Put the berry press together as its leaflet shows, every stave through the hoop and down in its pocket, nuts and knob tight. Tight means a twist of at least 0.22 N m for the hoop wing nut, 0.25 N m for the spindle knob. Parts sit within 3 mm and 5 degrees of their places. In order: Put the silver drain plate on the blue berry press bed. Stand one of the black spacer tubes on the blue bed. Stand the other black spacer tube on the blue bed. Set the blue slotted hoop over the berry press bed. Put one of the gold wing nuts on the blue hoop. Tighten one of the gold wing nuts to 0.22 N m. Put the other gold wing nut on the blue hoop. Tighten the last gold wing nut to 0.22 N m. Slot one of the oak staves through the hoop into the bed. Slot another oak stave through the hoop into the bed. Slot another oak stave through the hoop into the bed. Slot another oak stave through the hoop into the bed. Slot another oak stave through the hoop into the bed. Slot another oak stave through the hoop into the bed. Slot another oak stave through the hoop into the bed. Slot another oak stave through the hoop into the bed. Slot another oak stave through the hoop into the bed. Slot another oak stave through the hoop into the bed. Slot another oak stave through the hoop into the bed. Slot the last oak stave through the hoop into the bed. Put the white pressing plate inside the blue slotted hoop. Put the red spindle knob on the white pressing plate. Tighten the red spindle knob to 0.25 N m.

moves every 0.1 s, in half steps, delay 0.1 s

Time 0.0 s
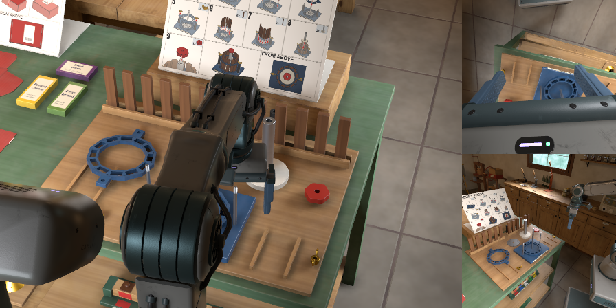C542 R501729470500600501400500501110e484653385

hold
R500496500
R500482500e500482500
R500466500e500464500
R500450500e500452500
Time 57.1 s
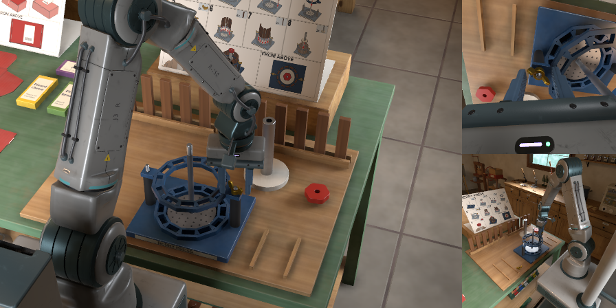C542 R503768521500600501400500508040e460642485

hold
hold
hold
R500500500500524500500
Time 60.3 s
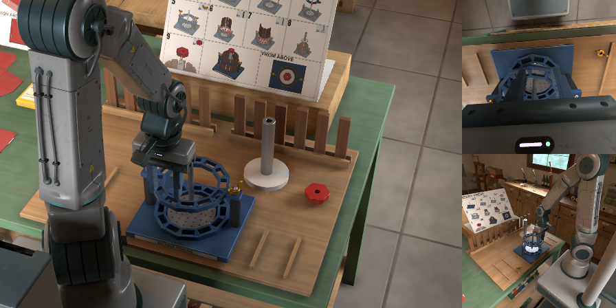C542 R464761512499600498402499518040e443633464

R409548534498418502500
R412552539500420502500
R416556541502420502500e460528575
R420558545504420502500
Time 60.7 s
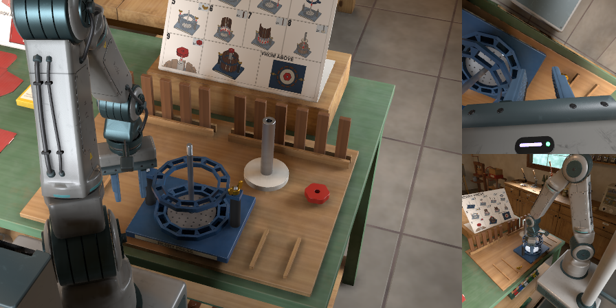C542 R448770518500600496405499468040e438636474

R424562548504420502500
R430560546506426502500
R444550539506438502500
R459536529506456502500
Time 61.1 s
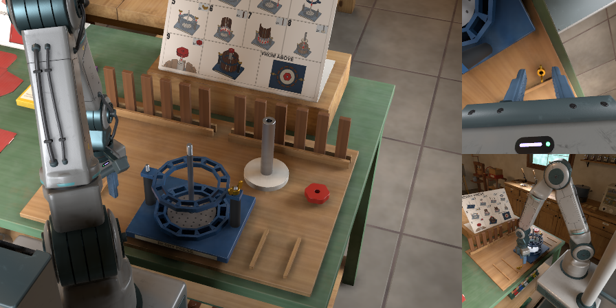C542 R432783528501600499436500423040e431643490

R481520516504476502500
R493508507
hold
hold
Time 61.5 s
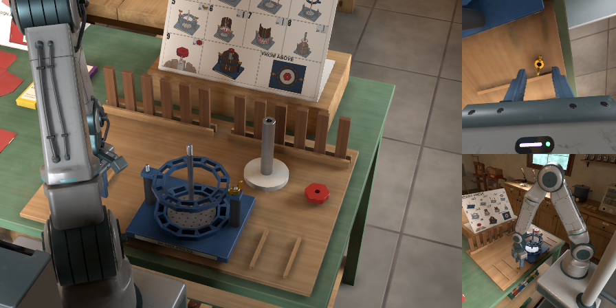C542 R428786531500600501448501414040e430647496

hold
hold
hold
R502498500
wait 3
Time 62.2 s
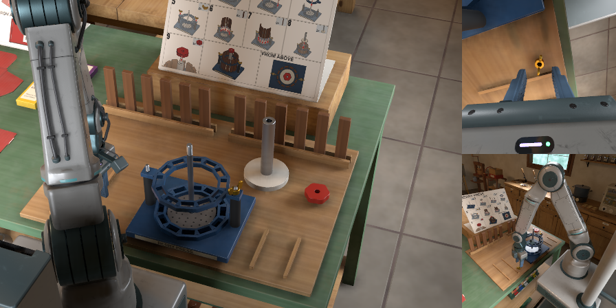C542 R429786531500600501448501415040e430646496

R500520498
R500542498
R500552498498498500500
R500546500
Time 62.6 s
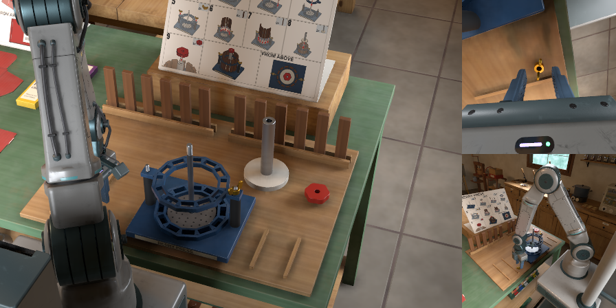C542 R429792531500600501448501415040e430649500

R500528500
R500514500502500500469
hold
R500500500
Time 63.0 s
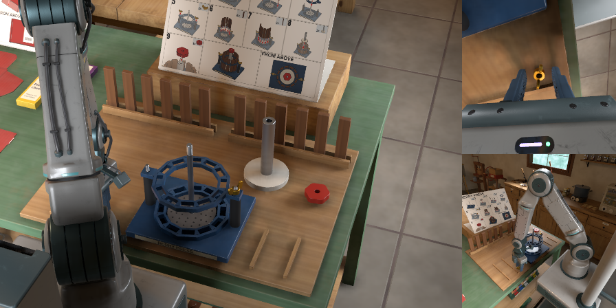C542 R429797531500600501449501414025e430653506

hold
R500496500500502500500
R500478500500508500500
R502454500500516500500
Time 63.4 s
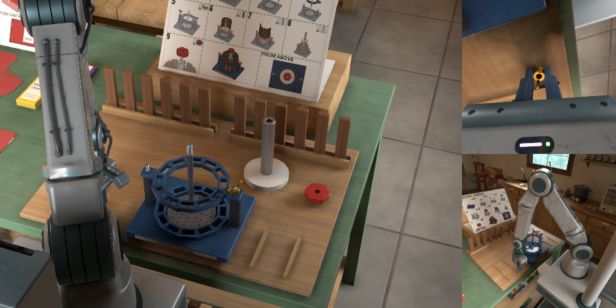C542 R429796531500600501448501415016e430653506

R510428501500536500500
R522412504500554500500
R537406509498566500500
R551410512498570500500
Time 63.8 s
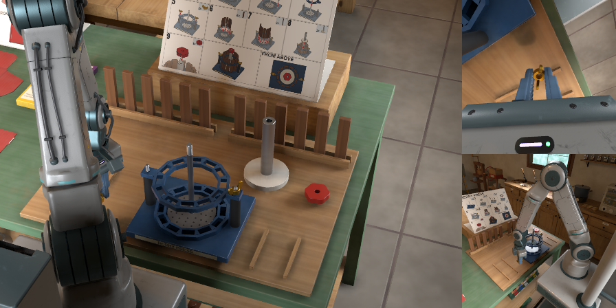C542 R433779531500600501422501437016e430643489

R567420518500570500500
R577430521500568500500
R585440521500566500500
R581452519498564500500
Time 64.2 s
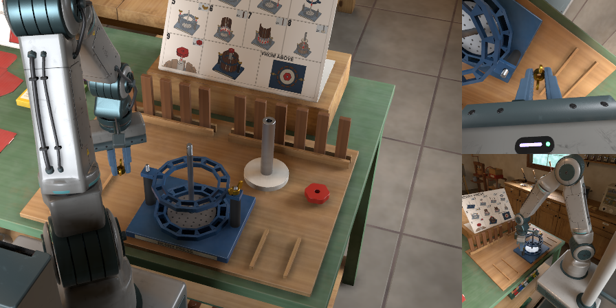C542 R448764535500600501402500481016e435638479

R561474515500554498500
R539494509500540498500
R518504506500522500500
R508502501500508500500
